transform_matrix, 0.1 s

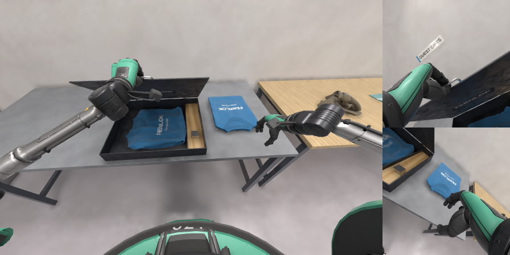R 405 -313 205, 1 0 -100, 100 1 1, 54, tips 15 12 124, 24 81 125, 6 81 125, -10 40 66, -22 39 59. L 559 161 386, 77 2 -64, -64 -1 -77, 0, tips 13 -44 123, 19 -51 125, 4 -51 124, -12 -44 121, -28 -53 109. Base. Camera 95 -4 612, 67 -3 -74, -5 -100 0
right matrix: -0.008 1.000 0.009 0.405 1.000 0.008 0.003 -0.313 0.003 0.009 -1.000 0.205; gripper: 0.054; thumb: 0.015 0.012 0.124; index: 0.024 0.081 0.125; middle: 0.006 0.081 0.125; ring: -0.010 0.040 0.066; little: -0.022 0.039 0.059
left matrix: 0.019 -0.642 0.767 0.559 -1.000 -0.010 0.016 0.161 -0.003 -0.767 -0.642 0.386; gripper: 0.000; thumb: 0.013 -0.044 0.123; index: 0.019 -0.051 0.125; middle: 0.004 -0.051 0.124; ring: -0.012 -0.044 0.121; little: -0.028 -0.053 0.109
base: 0.000 0.000 0.000

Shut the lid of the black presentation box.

right matrix: -0.008 1.000 0.009 0.405 1.000 0.008 0.002 -0.314 0.002 0.010 -1.000 0.205; index: 0.024 0.080 0.125; little: -0.021 0.039 0.059
left matrix: 0.021 -0.644 0.765 0.546 -1.000 -0.012 0.017 0.161 -0.002 -0.765 -0.644 0.373; thumb: 0.018 -0.065 0.113; index: 0.020 -0.039 0.120; middle: 0.005 -0.047 0.122; ring: -0.012 -0.045 0.121; little: -0.027 -0.052 0.109
